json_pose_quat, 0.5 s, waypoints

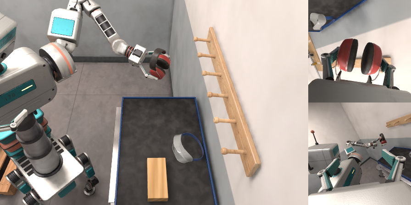R 389 -66 562, -38 92 -7, 89 35 -30, 144. L 424 647 283, 92 33 -21, -21 88 43, 125. Camera 1057 -144 1133, -44 51 -74, 73 68 4
{"right": {"position": [0.389, -0.066, 0.562], "rotation": [0.616, -0.494, -0.541, -0.288], "gripper": 0.144}, "left": {"position": [0.424, 0.647, 0.283], "rotation": [0.580, 0.045, 0.776, 0.244], "gripper": 0.125}}

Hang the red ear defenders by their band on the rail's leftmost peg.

{"right": {"position": [0.388, -0.066, 0.562]}, "left": {"position": [0.478, 0.735, 0.343], "rotation": [0.559, -0.293, 0.741, 0.230], "gripper": 0.115}}
